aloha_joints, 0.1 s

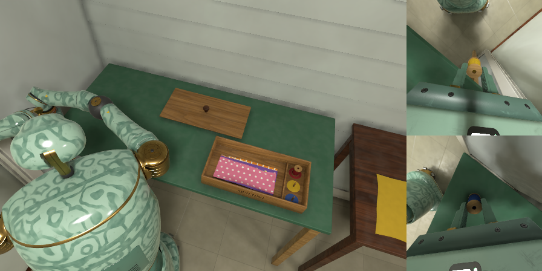R joints 109 -9 -104 41 -108 100 -69, 636 31 42, -1 0 -100, 100 -6 -1, 31. L joints 121 31 -92 120 137 -107 107, 433 89 129, 0 0 -100, 27 96 0, 32. Torso joints 176. Base. Camera -350 -126 1035, 50 -33 -80, -52 -85 3
[2.105, 0.541, -1.608, 2.096, 2.385, -1.868, 1.871, 0.29, 1.909, -0.155, -1.807, 0.717, -1.891, 1.747, -1.198, 0.29, 0.176, 0.000, 0.000, 0.000]

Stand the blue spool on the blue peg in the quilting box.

[2.104, 0.530, -1.608, 2.078, 2.385, -1.870, 1.865, 0.20, 1.922, -0.156, -1.806, 0.713, -1.886, 1.761, -1.207, 0.20, 0.176, 0.000, 0.000, 0.001]
